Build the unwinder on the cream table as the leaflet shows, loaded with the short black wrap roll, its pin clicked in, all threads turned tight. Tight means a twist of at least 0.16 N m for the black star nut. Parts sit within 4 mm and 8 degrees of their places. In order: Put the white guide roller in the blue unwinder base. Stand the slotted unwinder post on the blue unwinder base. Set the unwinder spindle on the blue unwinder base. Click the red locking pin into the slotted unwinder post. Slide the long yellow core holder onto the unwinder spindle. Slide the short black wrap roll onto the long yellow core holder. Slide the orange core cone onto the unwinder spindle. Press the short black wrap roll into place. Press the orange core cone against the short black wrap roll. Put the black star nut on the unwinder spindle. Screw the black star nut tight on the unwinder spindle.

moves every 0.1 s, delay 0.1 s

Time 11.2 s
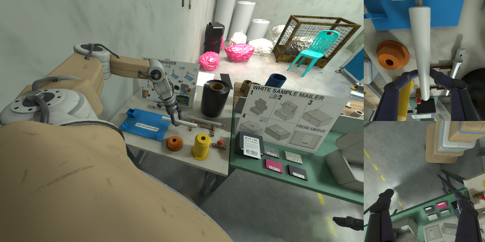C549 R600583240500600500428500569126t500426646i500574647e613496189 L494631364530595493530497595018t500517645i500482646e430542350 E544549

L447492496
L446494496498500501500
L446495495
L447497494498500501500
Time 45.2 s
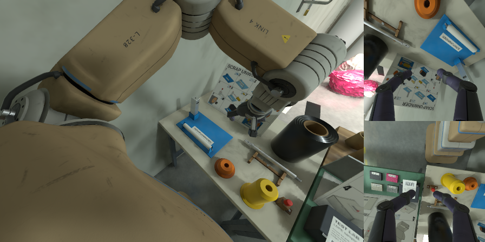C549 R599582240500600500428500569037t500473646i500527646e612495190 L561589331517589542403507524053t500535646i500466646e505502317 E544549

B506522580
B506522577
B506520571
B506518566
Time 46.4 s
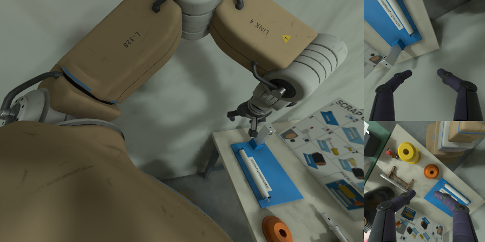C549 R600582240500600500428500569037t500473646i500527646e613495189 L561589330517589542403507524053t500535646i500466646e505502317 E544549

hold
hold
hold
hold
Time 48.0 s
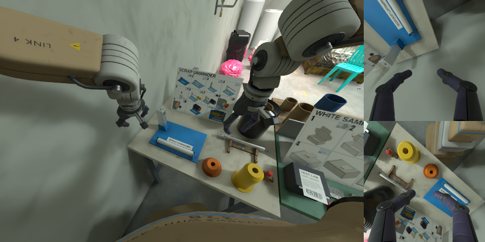C548 R545583319500600500403500474037t500473646i500527646e595496304 L448590333473589536430507429053t500535646i500466646e430503278 E486547

hold
hold
hold
hold
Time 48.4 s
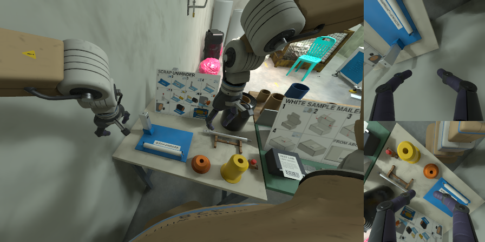C548 R535583324500600500407500464037t500473646i500527646e586496314 L437590327469589533438507422053t500535646i500466646e425503270 E479547

hold
R501508498502496502500
R503518497504491504500
R507527499505487506500
R512533502506484506500
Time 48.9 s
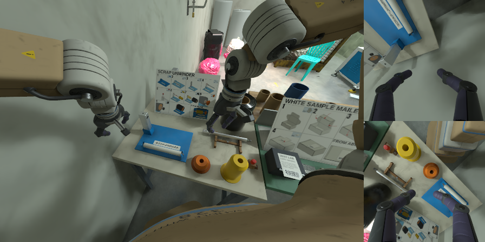C548 R536588323496600503410498456037t500473646i500527646e589498315 L437590327469589533438507422053t500535646i500466646e425503270 E479547

R517538506506482505500
R520539510506481504500
R523540515505480503500e533542500
R525540519505481502500e531547497
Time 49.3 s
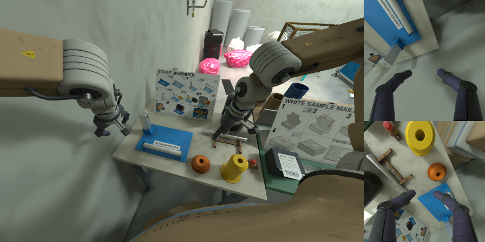C548 R543605328487599508425496434037t500473646i500527646e599511317 L437590327469589533438507422053t500535646i500466646e425503270 E479547

R528538523504481501500
R530537528504481500500e522532491
R530535532504481499500e513528494
R530531534503482499500
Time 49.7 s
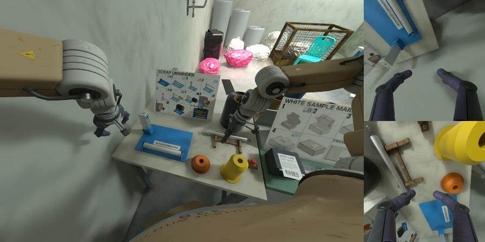C548 R554621338484598508446498416037t500473646i500527646e610528315 L437590327469589533438507422053t500535646i500466646e425502270 E479547

R530528537502483499500
R528524538502484498500
R521518532502487499500e490512509
R514511523502491499500e491510507
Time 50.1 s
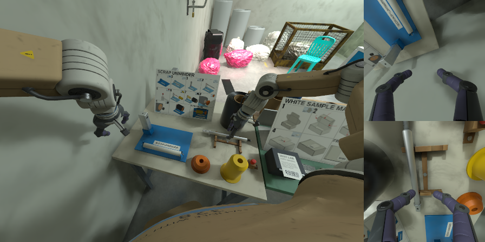C548 R566633354484599506468501405037t500473646i500527646e610535315 L437590327469589533438507422053t500535646i500466646e425503270 E479547

R507504512
R503500504501498500500
R500499501501499500500
hold
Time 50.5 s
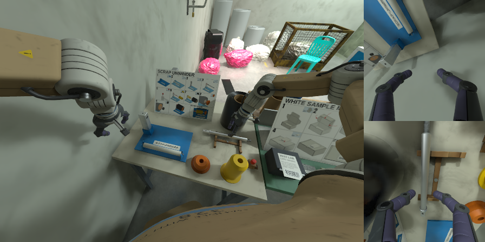C548 R569636359484598506475501403037t500473646i500527646e609537317 L437590326469589533438507422053t500535646i500466646e425502270 E479547

R499498499
hold
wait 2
R496512499
R494525500
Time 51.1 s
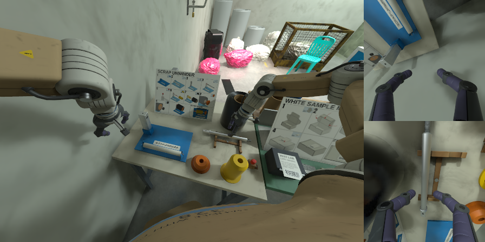C548 R569636359484598506474502403037t500473646i500527646e609537317 L437590326469589533438507422053t500535646i500466646e425502270 E479547

R494528500
R495523500
R497512500
R499503499
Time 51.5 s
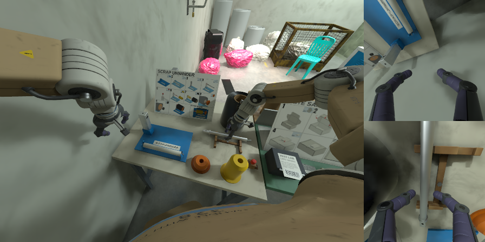C548 R567646359484599506475502403037t500473646i500527646e604543319 L437590326469589533438507422053t500535646i500466646e425502270 E479547

hold
hold
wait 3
R499498499
hold
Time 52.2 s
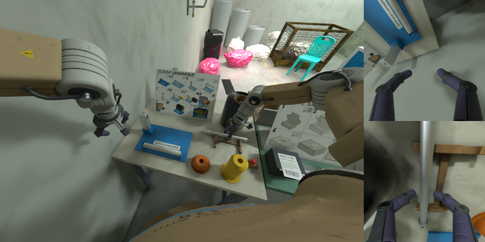C548 R567648360484598506474502403037t500473646i500527646e604543320 L437590326469589533438507422053t500535646i500466646e425502270 E479547

hold
R500498499
hold
Rt500506500i500496501
hold
Rt500506500i500495500
Rt500506500i500494500
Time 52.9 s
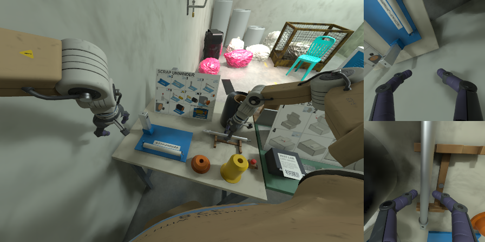C548 R567648360484598506474502403029t500478646i500524647e603543320 L437590326469589533438507422053t500535646i500466646e425502270 E479547

Rt500506500i500494500
Rt500506500i500495500
Rt500506500i500494500
Rt500501500i500497500
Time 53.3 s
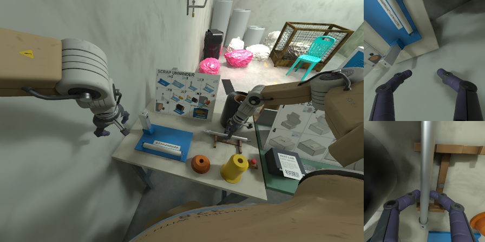C548 R567648360484598506474502403017t500485647i500518647e603543320 L437590326469589533438507422053t500535646i500466646e425502270 E479547

Rt500510496i500485494
Rt500519490i500471485
Rt500527485i500462477
Ri500464478
R499490498i500463479
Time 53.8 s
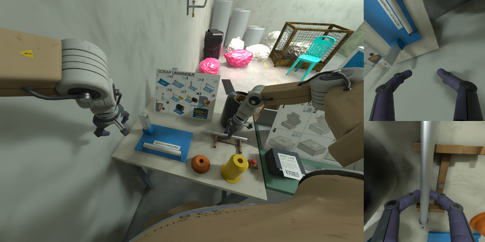C548 R567648360484598506474502403013t500486646i500516646e603544320 L437590326469589533438507422053t500535646i500466646e425502270 E479547

R498478497
R490468493500501501500
R475464487500502501500
R464465482500502501500
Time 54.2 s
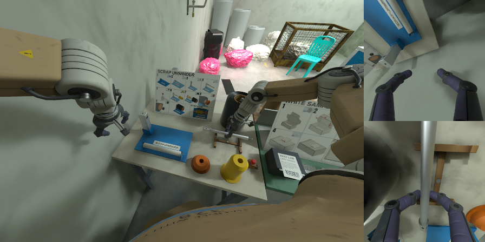C548 R565641358483598507474502403012t500487646i500516646e606540318 L437590326469589533438507422053t500535646i500466646e425502270 E479547

R457466480500502501500
R454468481499502501500e482484511
R453470483499502501500
R450472485500502501500
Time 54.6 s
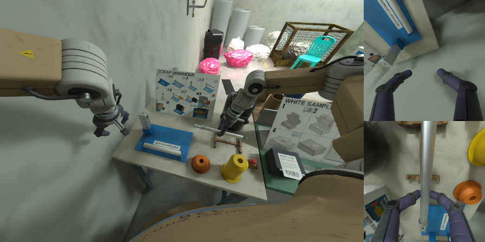C548 R549628351482598508471502404012t500487646i500516646e603534320 L437590326469589532438507422053t500535646i500466646e425503270 E479547

R449475487501502501500
R446477491501502501500
R447481494501501500500
R444485498502500500500e447490511
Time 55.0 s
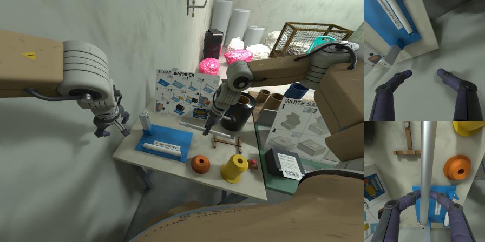C548 R528618347481598509468503405012t500487646i500516646e589530326 L437590326469589532438507422053t500535646i500466646e425503270 E479547

R444489503504500499500
R445494509506498498500
R448498515508497496500
R457501517508496496500
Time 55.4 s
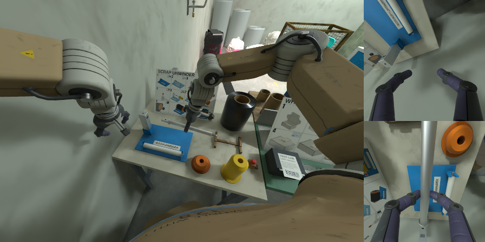C548 R505614348483598514468508405012t500487646i500516646e567526329 L437590326469589533438507422053t500535646i500466646e425502270 E479547

R470502516508496496500
R483502511506497497500
R492500506
R498499502502499500500
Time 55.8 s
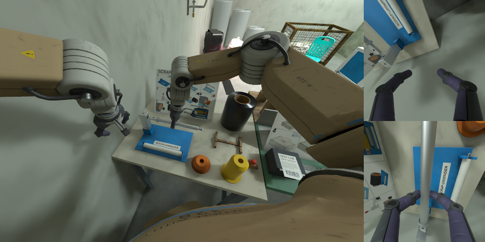C548 R492615355488597522474519405012t500487646i500516646e549527327 L437590326469589533438507422053t500535646i500466646e426502270 E479547

hold
R501498499501500500500
hold
hold
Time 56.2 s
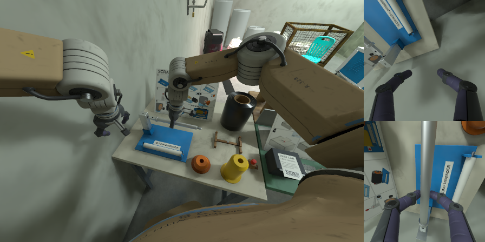C548 R491616356488596524475520405012t500487646i500516646e548528327 L437590326469589533438507422053t500535646i500466646e426502270 E479547

hold
hold
hold
R501498498
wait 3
R500499498502500498500
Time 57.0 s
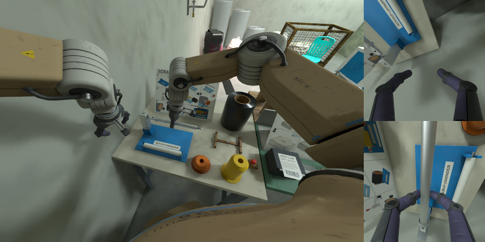C548 R491616356488596524475520405012t500487646i500516646e548528327 L437590326469589533438507422053t500535646i500466646e426502270 E479547

R498499498504500497500
R496498499505500497500
R495498500504501497500
R492498500
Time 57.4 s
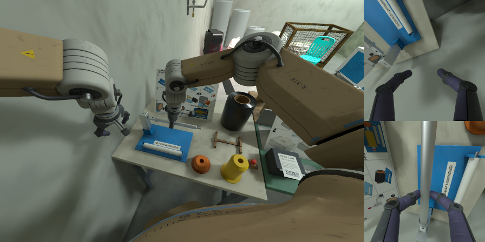C548 R490616356491595529475526407012t500487646i500516646e545528326 L437590326469589533438507422053t500535646i500466646e426502270 E479547

R490498500
R488498501
R487498502
R486498503501500500500
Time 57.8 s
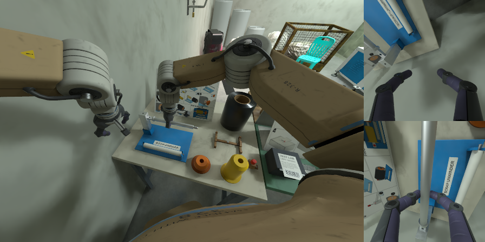C548 R486616357493595530475527407012t500487646i500516646e539528324 L437590326469589533438507422053t500535646i500466646e426502270 E479547

R485498503
R485498502
R487498501
R493498500
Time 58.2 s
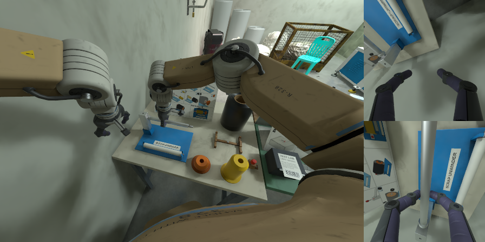C548 R480616359493595530475528407012t500487646i500516646e533530321 L437590326469589533438507422053t500535646i500466646e426502270 E479547

hold
hold
hold
hold
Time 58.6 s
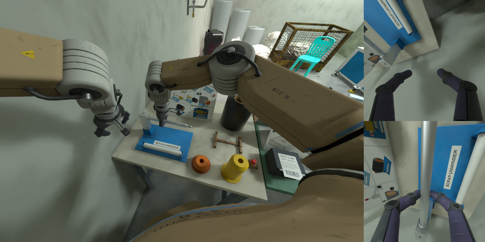C548 R478616359493595530475528407012t500487646i500516646e530530320 L437590326469589533438507422053t500535646i500466646e426502270 E479547

R500498499t500520490i500472486
R500499499t500507497i500490496
R501499498t500499500i500501500
R501497497t500497500i500503500
R501486494t500495500i500504500
R504474490t500488500i500510500
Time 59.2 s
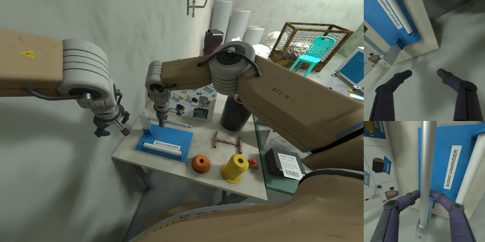C548 R478616359493595530475528407017t500484646i500518646e530530320 L437590326469589533438507422053t500535646i500466646e426502270 E479547

R515470487498497500500t500489500
R528475487496493502500t500493500i500506500e538478513
R542487488495490503500i500501500
R551498489494487504500
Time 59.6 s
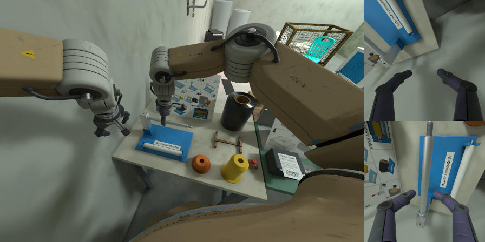C548 R484606355490595528479526406037t500473646i500527646e540522323 L437590326469589533438507422053t500535646i500466646e426502270 E479547

R555504488493486505500
R556507488493485506500
R554509487494486505500
R554510486494486505500
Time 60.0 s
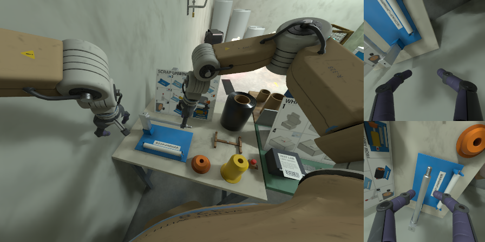C548 R505607351478596518496518402037t500473646i500526646e570522328 L437590326469589533438507422053t500535646i500466646e425503270 E479547

R553511486494486505500
R552513486495486505500
R551514485496486505500e551512478
R550514485496487505500
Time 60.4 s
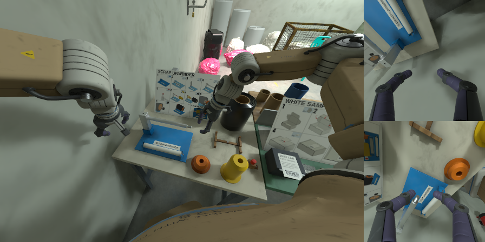C548 R527612345469595506515511402037t500473646i500526646e597528323 L437590326469589533438507422053t500535646i500466646e425503270 E479547

R549514484495487504500
R550516483495487504500
R548515483496487504500
R550515483496487504500
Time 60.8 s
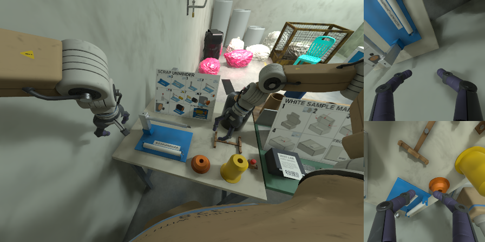C548 R547618339462592493533507406037t500473646i500526646e614533312 L437590327469589533438507422053t500535646i500466646e425503270 E479547

R549515482496488503500
R547514481496489503500
R548513480496488502500
R547511480496488502500
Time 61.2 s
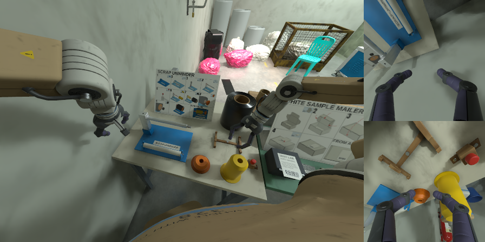C548 R568625332459589481548504413037t500473646i500526646e623537303 L436590327469589533438507422053t500535646i500466646e425503270 E479547

R547510479495489502500
R544508479496490502500
R535505483497492502500
R525502487498495501500
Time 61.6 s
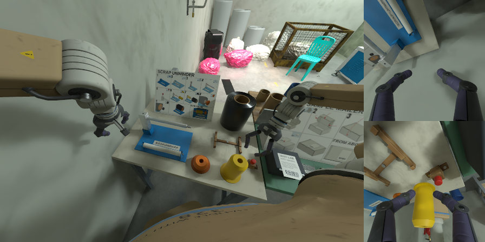C548 R588630324460586470561501421037t500473646i500526646e626539299 L436590327469589533438507422053t500535646i500466646e424503270 E479547

R513500493498497500500
R505500496
hold
hold
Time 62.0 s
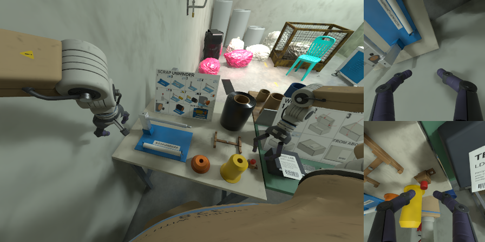C548 R595631320460585465565500424037t500473646i500526646e625539299 L436590327469589533438507422053t500535646i500466646e424503270 E479547

hold
hold
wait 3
R492509494501499500500
R486521489
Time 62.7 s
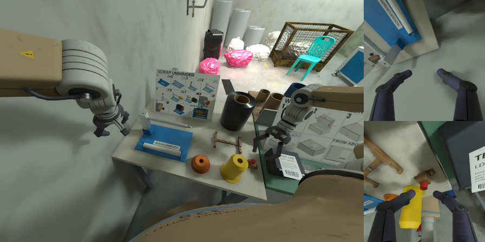C548 R595632321460585465565500424037t500473646i500526646e625539300 L436590327469589533438507422053t500535646i500466646e424503270 E479547

R485524488e497512503
R488520490
R494511493
hold
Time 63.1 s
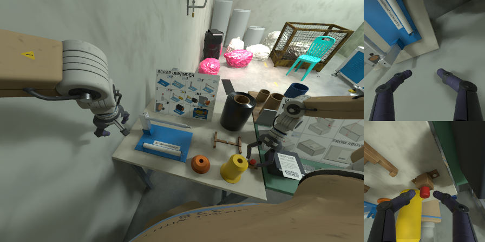C548 R589642316461585465566500425037t500473646i500526646e625543300 L436590327469589533438507422053t500535646i500466646e424503270 E479547

hold
R500498499500500501500
hold
hold
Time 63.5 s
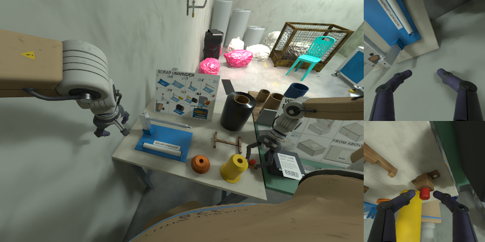C548 R589642316460585465566500425037t500473646i500526646e625544300 L436590327469589533438507422053t500535646i500466646e424503270 E479547

R499498498t500505500i500495500
hold
Rt500505500
Rt500505500i500495500
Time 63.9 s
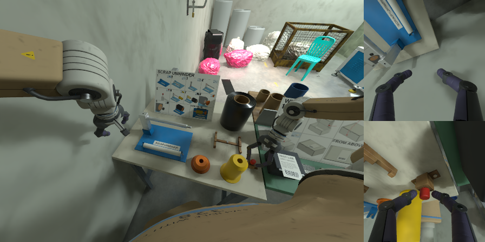C548 R589642316460585465566500425029t500477646i500522646e625544300 L436590327469589533438507422053t500535646i500466646e424503270 E479547

Rt500505500i500495500
Rt500505500
Rt500505500i500495500
Rt500501500i500499500
Rt500508497i500486495
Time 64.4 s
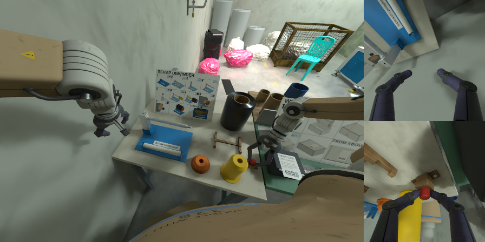C548 R589642316460585465566500425019t500483646i500518647e625544300 L436590327469589533438507422053t500535646i500466646e424503270 E479547

Rt500517492i500474488
R499496499t500523488i500466481
R500486498
R498474499500501499500t500524488i500466481
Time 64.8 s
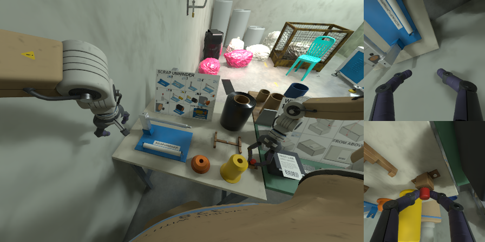C548 R589641316460585465566500425015t500485645i500516646e625543300 L436590327469589533438507422053t500535646i500466646e424503270 E479547

R489467504500503499500t500525488i500464480
R478465510500505499500i500464479
R467466517500507499500
R459467520500508499500
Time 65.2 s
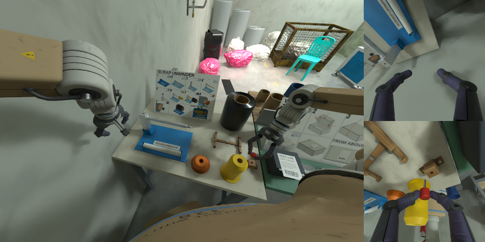C548 R583628320459586468562500421014t500485645i500516646e627540297 L436590327469589533438507422053t500535646i500466646e424503270 E479547

R455470521500509499500
R454470521501509499500
R453471521501510499500
R452472520501510500500
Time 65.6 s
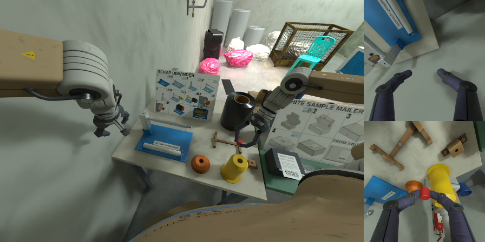C548 R565616329458587474551499414014t500485645i500516646e624538302 L436590327469589532438507422053t500535646i500466646e425503270 E479547

R451474520500510500500
R451475519500510500500e474489523
R451477519501510500500
R451478518501510500500
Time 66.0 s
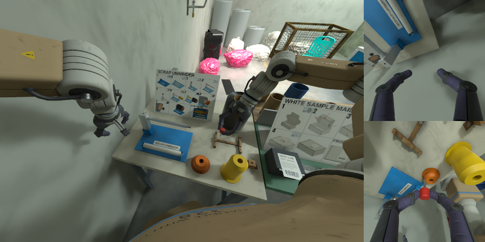C548 R545606338455587481538499408014t500485645i500516646e615534311 L437590327469589533438507422053t500535646i500466646e425503270 E479547

R449479518501511500500
R449481517501511500500
R448482517501511500500
R447484516501512500500
